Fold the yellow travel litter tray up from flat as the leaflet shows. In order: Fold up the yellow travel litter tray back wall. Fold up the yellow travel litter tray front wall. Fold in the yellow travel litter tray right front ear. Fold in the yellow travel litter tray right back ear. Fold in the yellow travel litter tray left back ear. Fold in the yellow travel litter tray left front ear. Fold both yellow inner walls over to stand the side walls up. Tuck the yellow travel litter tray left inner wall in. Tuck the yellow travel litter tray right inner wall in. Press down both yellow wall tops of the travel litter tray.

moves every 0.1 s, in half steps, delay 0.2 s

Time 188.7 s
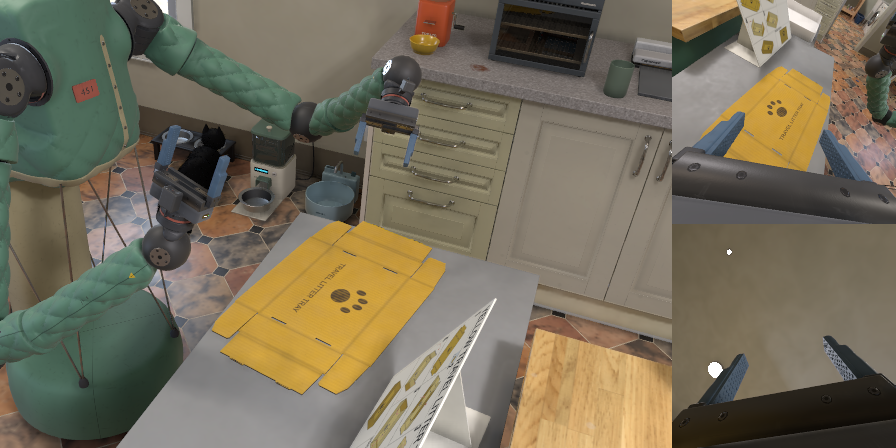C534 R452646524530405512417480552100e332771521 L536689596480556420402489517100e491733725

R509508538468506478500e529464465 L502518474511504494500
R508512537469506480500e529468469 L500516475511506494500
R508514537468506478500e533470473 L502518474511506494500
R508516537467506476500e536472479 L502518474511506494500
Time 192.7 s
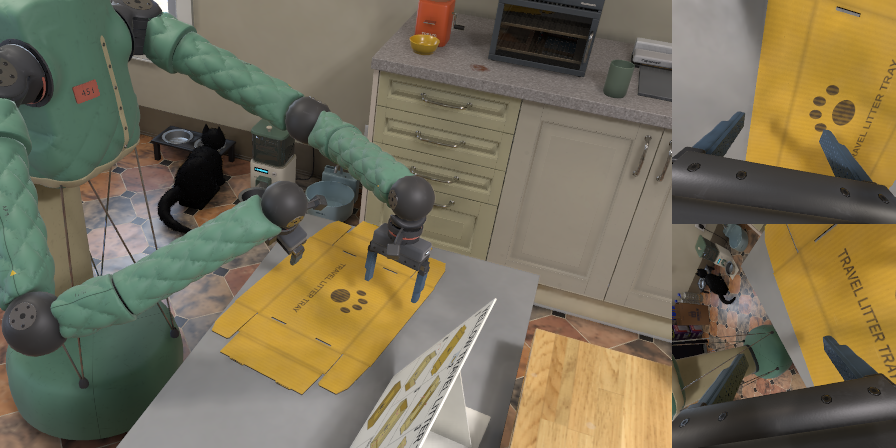C534 R483730568492584554570543443100e377728497 L544737542493600495415496553100e492698659

R499498503499498498500
hold
R499496503500500500500
hold
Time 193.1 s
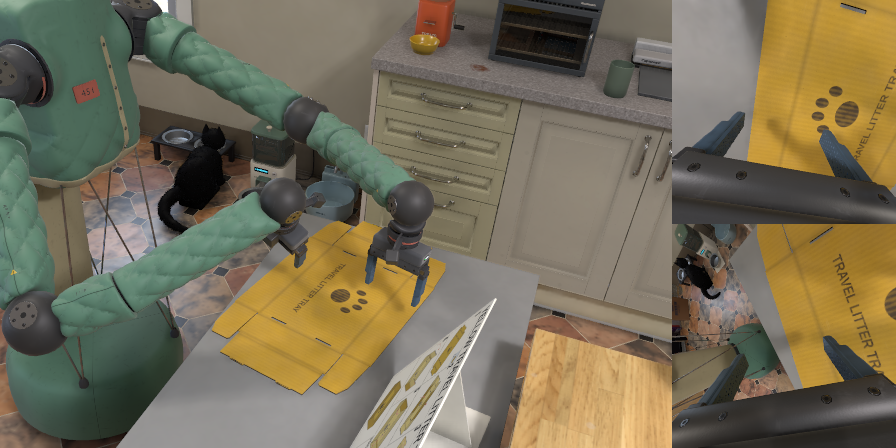C534 R484732568496587549575535443100e377727497 L544738542493600497416496554100e491697657

hold
hold
R498494505 L496494505
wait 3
R507512501490494489500 L499502498502502499500
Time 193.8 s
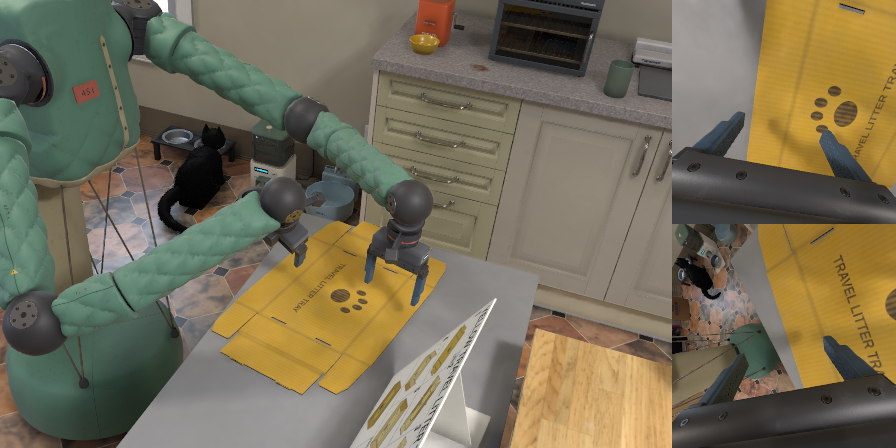C534 R484732569496587549574536443100e377727497 L544737542493600497416496554100e491697657

R514524502478488480500 L500508496505504497500
R517528502474486475500 L499508494505504497500
R516522501477488478500 L500506496504502495500
R513518500484490482500 L498504496504502495500
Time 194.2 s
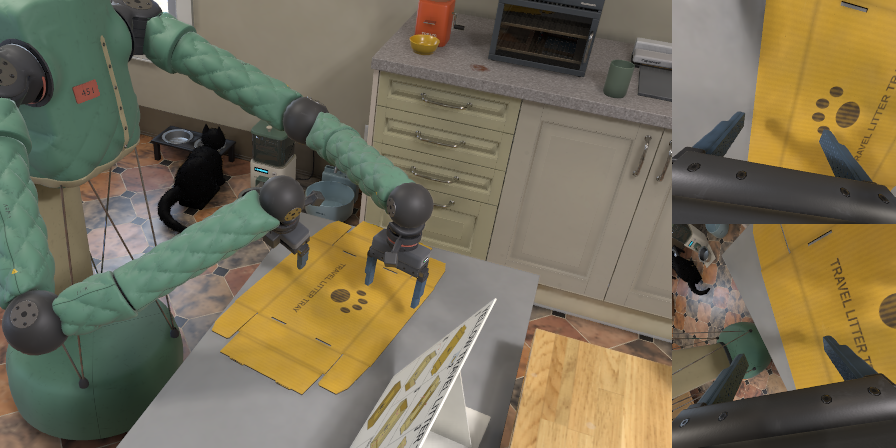C534 R486735568500591542579525444100e377727497 L544739541494600499417496555100e490696655

R508512503488494486500 L499504498504502498500
R504506503494496492500
R501498502
hold
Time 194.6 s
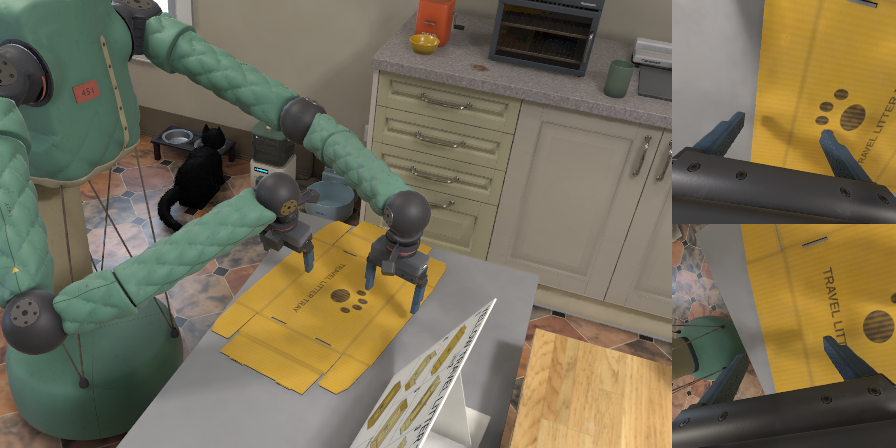C534 R489740568511595530585507448100e377726497 L544741540496600502417496556100e489695652

hold
R496528502498502501500 L498526501
R496556502 L499552498
R498556501 L500548500
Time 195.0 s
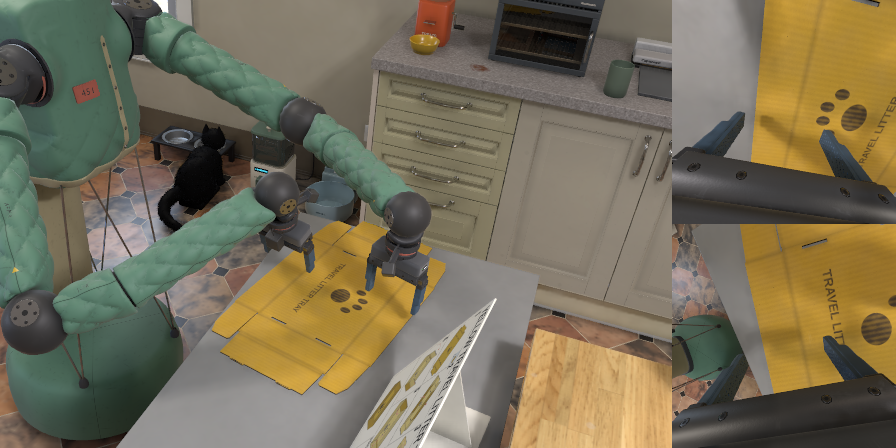C534 R489740568512595529586505449100e377726497 L544741540496600502417496556100e489695652

R498538501 L497526504
R496528502 L489510508
L482508514
L484508513
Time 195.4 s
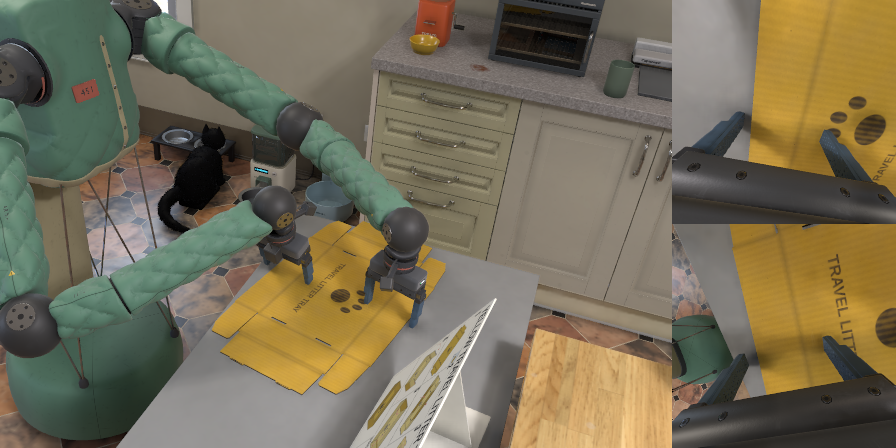C534 R489748568513595528586503449099e374729497 L544750539497600502417496556101e487698651

L487506509500500504500
L489504508490500512500
L488502507479498520500e495536516
L488502507472496524500
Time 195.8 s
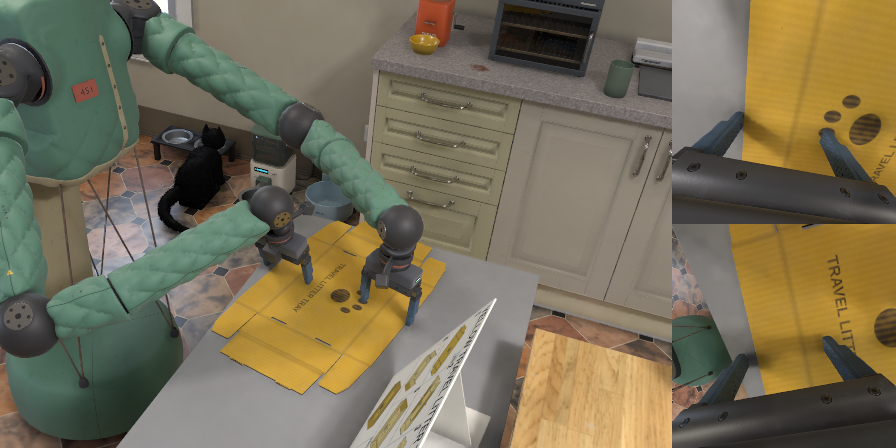C534 R489749568516595527586501449099e373729497 L542750540497600500417497556101e489700654

L487500505471490522500
L485492501478484518500
L484482499484480513500
L477464503484488513500
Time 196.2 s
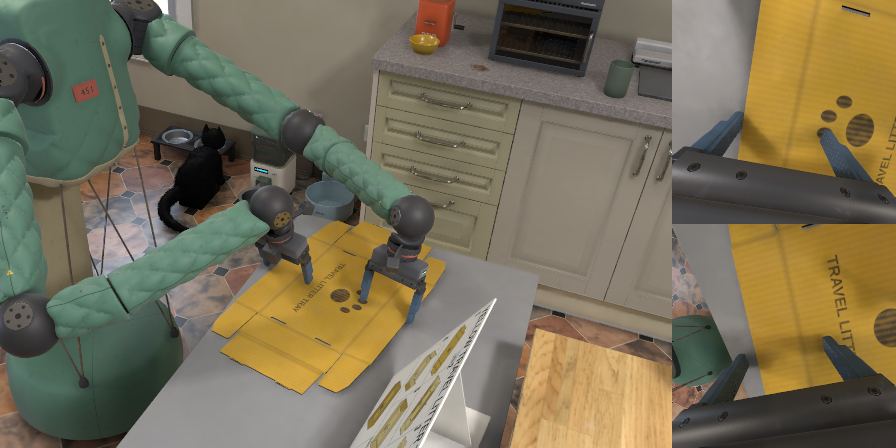C534 R489749568516595527586500449099e373729497 L542749540484596479415497553102e490708662

L471448513481496515500
L461446520488498511500
L450454529
L439470534
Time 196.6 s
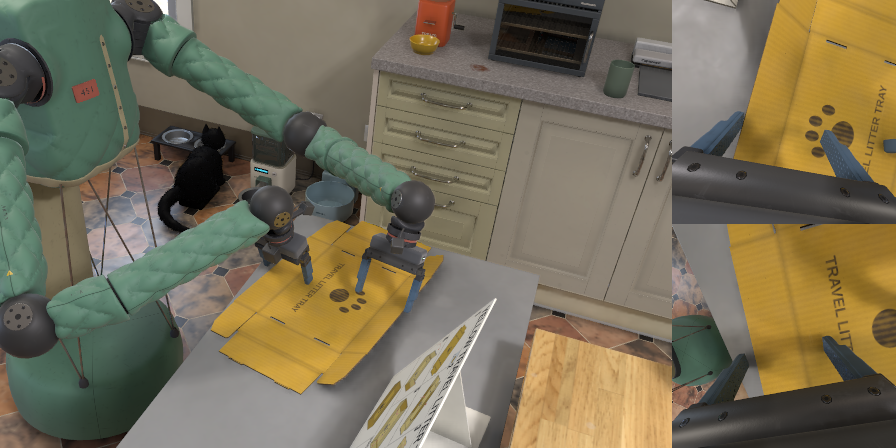C534 R489749568516595527586501449099e373729497 L540743540479592466412498547103e491713669

L435490536
L440508536e491540530
L449516531
L459522526
